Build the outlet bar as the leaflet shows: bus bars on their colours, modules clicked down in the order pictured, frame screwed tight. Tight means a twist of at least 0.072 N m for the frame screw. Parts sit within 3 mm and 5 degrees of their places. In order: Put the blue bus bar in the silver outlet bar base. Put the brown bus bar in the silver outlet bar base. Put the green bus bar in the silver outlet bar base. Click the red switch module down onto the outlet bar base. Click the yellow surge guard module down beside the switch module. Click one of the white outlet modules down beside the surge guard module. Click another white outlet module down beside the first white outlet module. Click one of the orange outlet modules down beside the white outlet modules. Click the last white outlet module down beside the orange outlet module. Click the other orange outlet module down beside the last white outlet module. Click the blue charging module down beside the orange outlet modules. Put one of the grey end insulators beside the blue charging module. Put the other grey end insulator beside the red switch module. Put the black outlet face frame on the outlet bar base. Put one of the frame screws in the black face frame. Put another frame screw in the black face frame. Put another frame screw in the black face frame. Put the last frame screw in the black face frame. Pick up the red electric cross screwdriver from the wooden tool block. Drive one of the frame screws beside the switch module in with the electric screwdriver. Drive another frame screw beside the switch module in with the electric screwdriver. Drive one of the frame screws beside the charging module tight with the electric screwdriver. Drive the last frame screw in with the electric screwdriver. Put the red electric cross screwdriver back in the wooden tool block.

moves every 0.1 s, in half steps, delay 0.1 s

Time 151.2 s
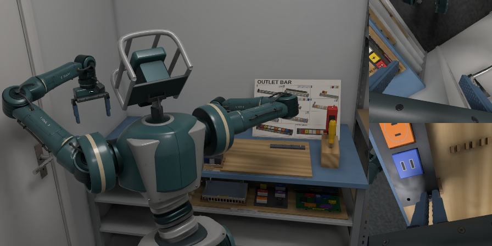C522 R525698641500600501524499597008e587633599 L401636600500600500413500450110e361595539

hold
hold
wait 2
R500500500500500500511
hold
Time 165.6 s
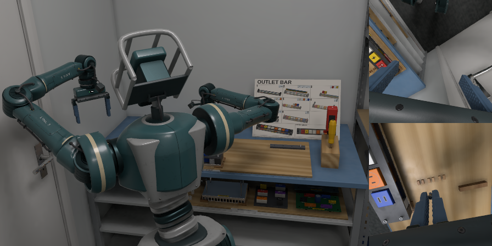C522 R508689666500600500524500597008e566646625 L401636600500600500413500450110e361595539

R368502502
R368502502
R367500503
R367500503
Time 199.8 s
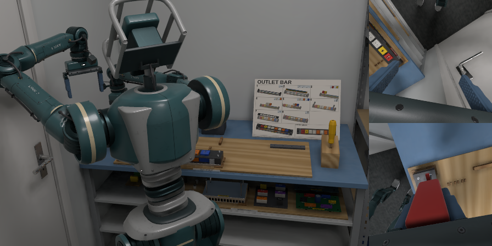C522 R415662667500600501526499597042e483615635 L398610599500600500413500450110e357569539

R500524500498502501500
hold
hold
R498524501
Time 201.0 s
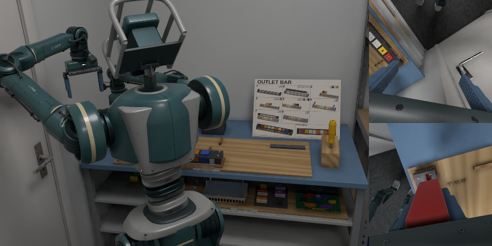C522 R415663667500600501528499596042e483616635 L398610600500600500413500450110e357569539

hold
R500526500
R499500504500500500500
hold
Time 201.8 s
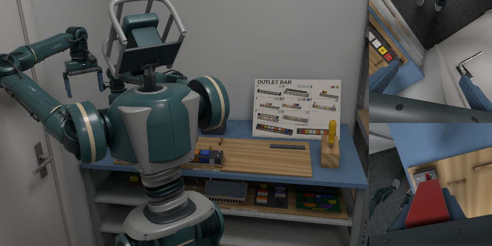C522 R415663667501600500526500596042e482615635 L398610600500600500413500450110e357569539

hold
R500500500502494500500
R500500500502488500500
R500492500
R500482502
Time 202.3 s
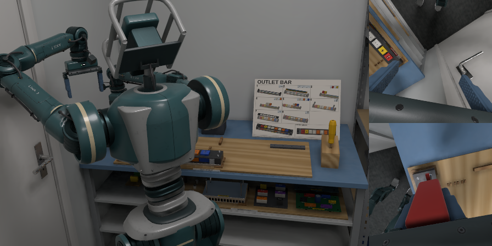C522 R415663667501600500522500598042e483615635 L398610600500600500413500450110e357569539

R500472502
R497470495
R494478476500504502500
R489488456500506502500
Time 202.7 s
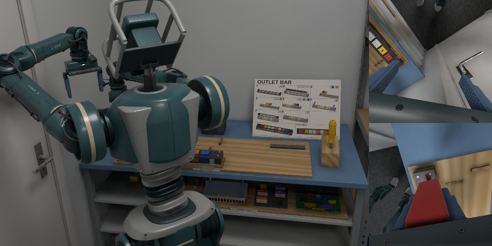C522 R415658667500600501522499598042e483613635 L398610600500600500413500450110e357569539

R489496452
R490496458
R494498476
hold
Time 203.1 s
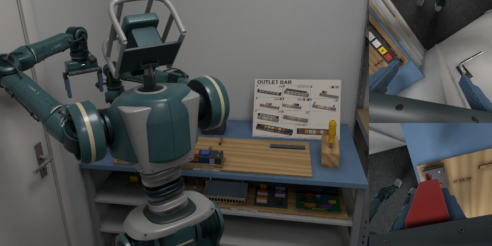C522 R412657658500600501524499597042e484614636 L397610600500600500413500450110e357569539

R500498498
hold
hold
R500500500
R502512499
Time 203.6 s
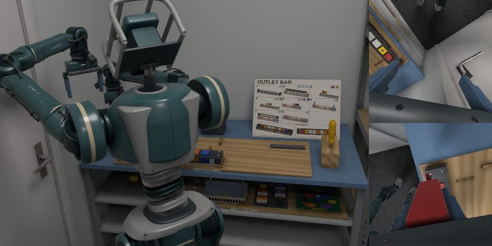C522 R412657657500600501524499597042e484614636 L397610600500600500413500450110e357569539

R503522497
R503522497500502500500
R500516498
R500514500
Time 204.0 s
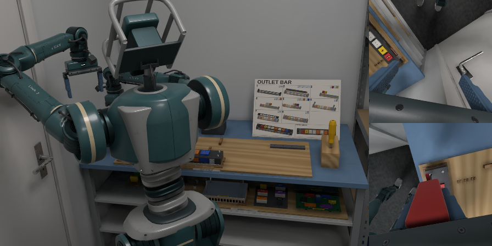C522 R413661657500600501525500597042e485616636 L398610600500600500413500450110e357569539

R500514500
R500516500
R500520500
R500522500498502500500
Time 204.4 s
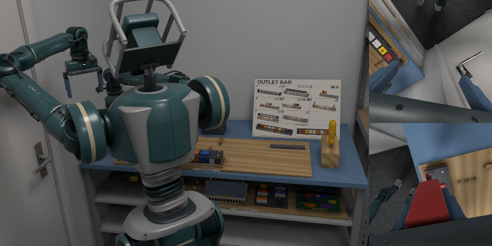C522 R413662657500600501525499597042e485617636 L398610600500600500413500450110e357569539

R500524500
hold
hold
hold
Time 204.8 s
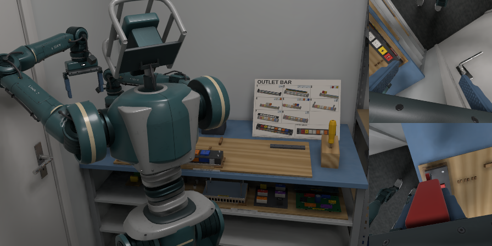C522 R413662657500600501526499597042e485617636 L398610599500600500413500450110e357569539

hold
R500524500498502500500
hold
hold
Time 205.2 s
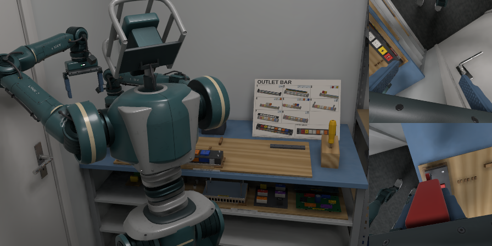C522 R413662657500600501527499596042e485617636 L398610600500600500413500450110e357569539

hold
R500524500
hold
R500524500498502500500
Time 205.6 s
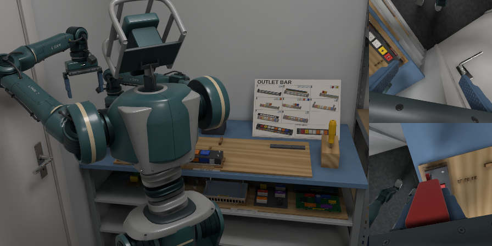C522 R413662657500600501527499596042e485617636 L398610600500600500413500450110e357569539

hold
hold
hold
R500524500
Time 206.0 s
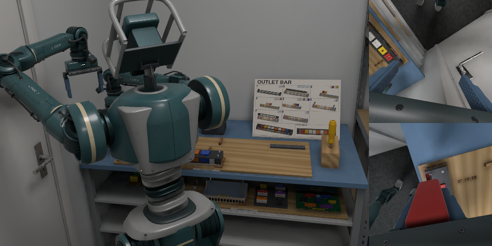C522 R413662657500600501527499596042e485617636 L398610600500600500413500450110e357569539

hold
R500524500498502500500
hold
hold
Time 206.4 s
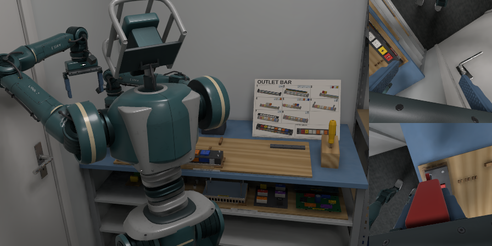C522 R413662657500600501528499596042e485617636 L398610600500600500413500450110e357569539

hold
R502524500
hold
R500500502500502500500
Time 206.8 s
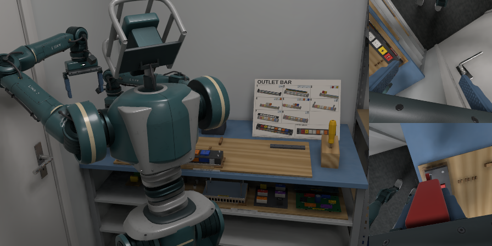C522 R413663657501600501526499597042e485617636 L398610600500600500413500450110e357569539

hold
hold
hold
hold
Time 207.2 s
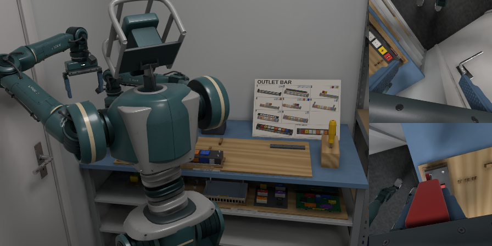C522 R413662657501600501526499597042e485617636 L397610600500600500413500450110e357569539

R500500502500496500500
R500498502500490500500
R500492500
R500482500502496500500
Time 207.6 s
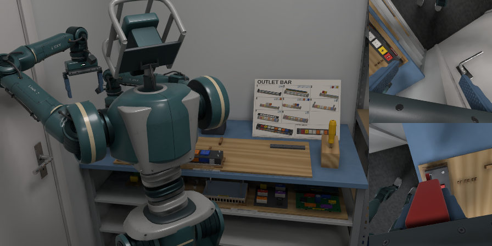C522 R413662657501600500523500597042e484617636 L398610600500600500413500450110e357569539

R500472500
R509470496
R549480486
R597492477
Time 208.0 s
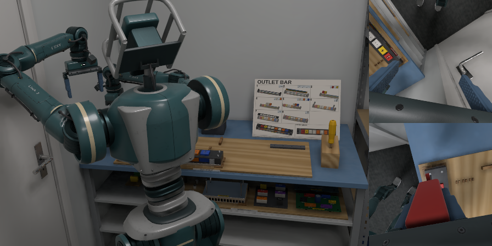C522 R413658657500600501521499598042e485615636 L397610600500600500413500450110e357569539

R625498472498502500500
R632500467
R630498467
R628500466
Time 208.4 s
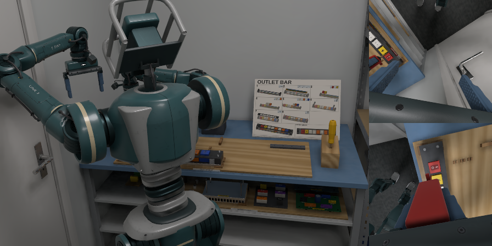C522 R439657651500600502522498598042e516618642 L398610600500600500413500450110e357569539

R630498467498502500500
R630500467
R630498467
R630498467
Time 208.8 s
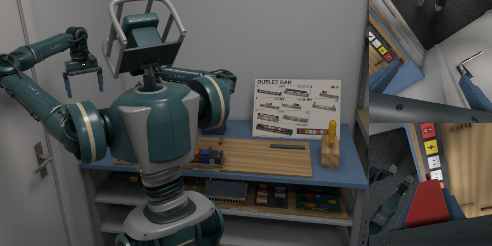C522 R463657645499600502523499597042e537619638 L398610600500600500413500450110e357569539

R630498469496502499500
R628500468
R626498468
R623498469
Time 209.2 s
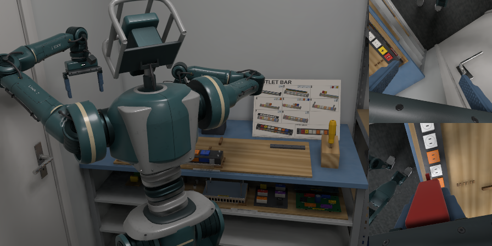C522 R493657638500600500523500597042e569615620 L398610600500600500413500450110e357569539

R612498473
R597498475
R580498479500502500500
R564498483
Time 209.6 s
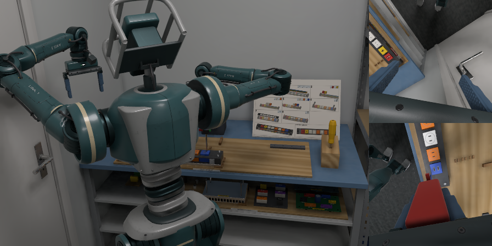C522 R515657632500600500523500597042e585608597 L398610600500600500413500450110e357569539

R537498491
hold
hold
hold
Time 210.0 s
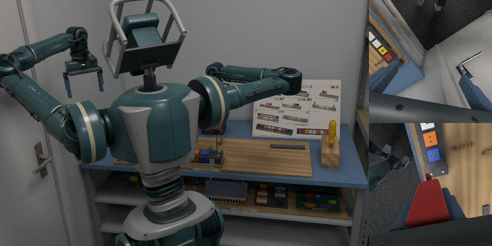C522 R522657631499600500524500597042e587607592 L398610600500600500413500450110e357569539

R500500500
R504510501
R505522503
R505522503
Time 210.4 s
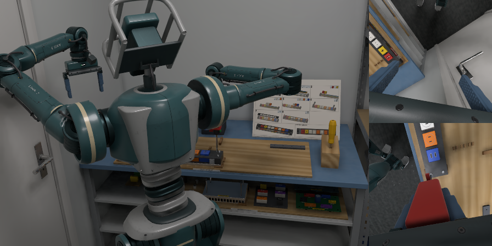C522 R522659631500600500524500597042e587606591 L398610600500600500413500450110e357569539

R502516500
R500512498
R500514500
hold
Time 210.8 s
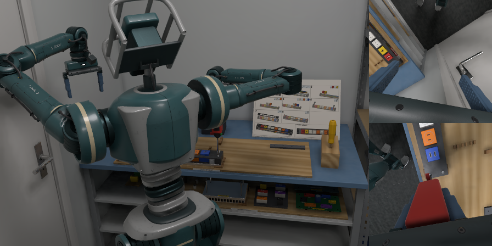C522 R523661631500600500524500597042e587606591 L397610600500600500413500450110e357569539

R500516502500502500500
hold
hold
hold
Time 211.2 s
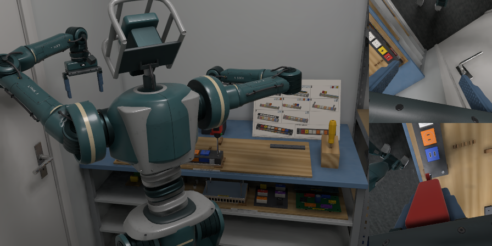C522 R523661631500600500525500597042e587606591 L397610600500600500413500450110e357569539

hold
hold
R500514500500502500500
hold
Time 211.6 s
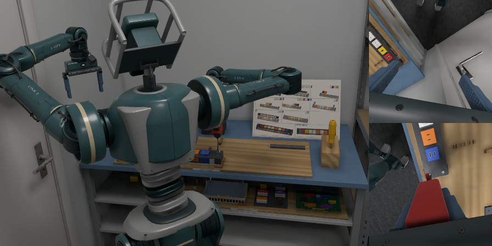C522 R523662631500600500525500597042e587606591 L397610600500600500413500450110e357569539

R500514500
hold
R500516500
hold
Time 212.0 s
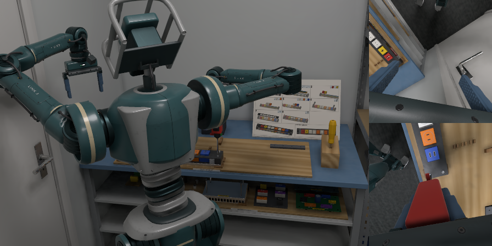C522 R523662631500600500526500597042e587606591 L397610600500600500413500450110e357569539

R502514500500502502500
hold
R500516500
hold
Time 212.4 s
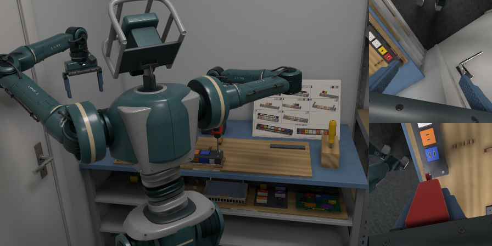C522 R523662631500600500527500596042e587606591 L397610600500600500413500450110e357569539

hold
hold
R500514500500502500500
R500516500
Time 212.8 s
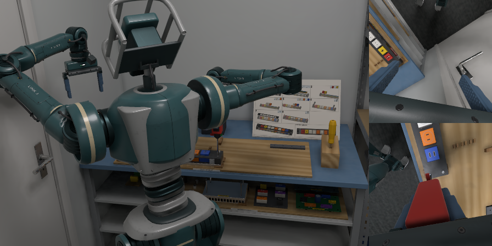C522 R523662631500600500527500596042e587606591 L397610600500600500413500450110e357569539

hold
hold
hold
hold
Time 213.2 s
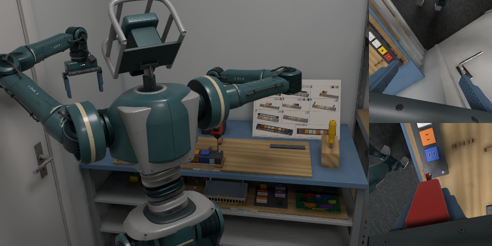C522 R523663631500600500527500596042e587606591 L397610600500600500413500450110e357569539

hold
R500514502
R500516502500504500500
R501500502500500500500
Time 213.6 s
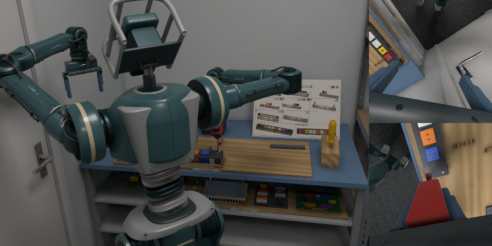C522 R523663631500600500526500596042e587606591 L397610600500600500413500450110e357569539

hold
hold
hold
hold
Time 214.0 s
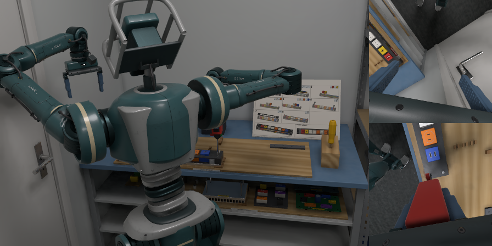C522 R523663631500600500524500597042e587606591 L397610600500600500413500450110e357569539

R500500500500500500500
R500498500500494500500
R500490500500492500500
R500482500
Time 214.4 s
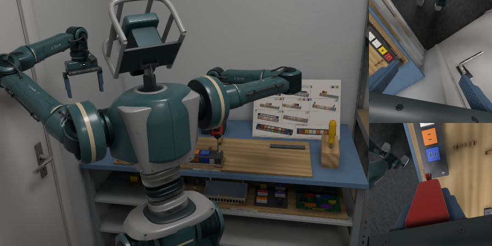C522 R523662631500600500521500598042e587606591 L398610600500600500413500450110e357569539

R500472500
R501472502
R505478522502504500500
R508488541500508498500
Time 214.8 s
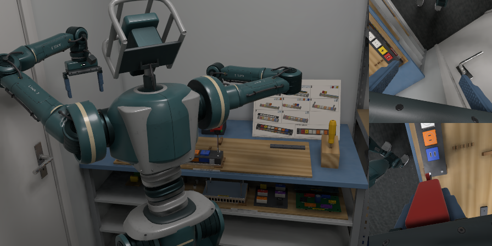C522 R523657633500600500522500598042e587606592 L398610600500600500413500450110e357569539

R508496550500508498500
R506500541
R505498522
R502498507
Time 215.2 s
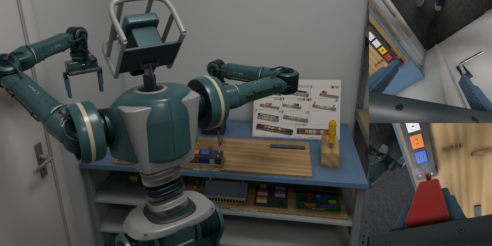C522 R525657641500600500525500597042e585607596 L398610600500600500413500450110e357569539

hold
hold
R500500500
R498510500
R498522501
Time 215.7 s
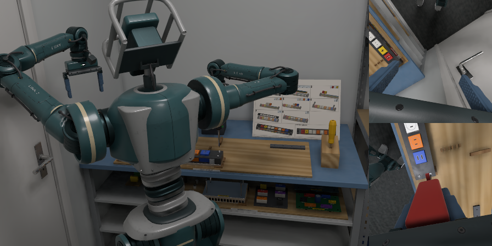C522 R525657641501600500525499597042e585607596 L398610600500600500413500450110e357569539

R498522501
R500516500
R500512498
R500516498
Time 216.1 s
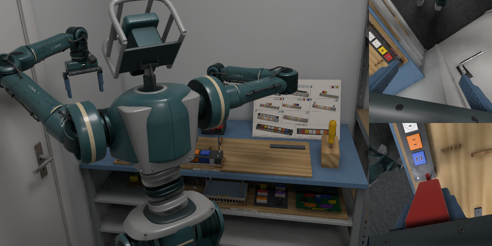C522 R524661641500600501525499597042e585607596 L397610600500600500413500450110e357569539

R500516500
R500518500498500501500
hold
R498516501499502504500
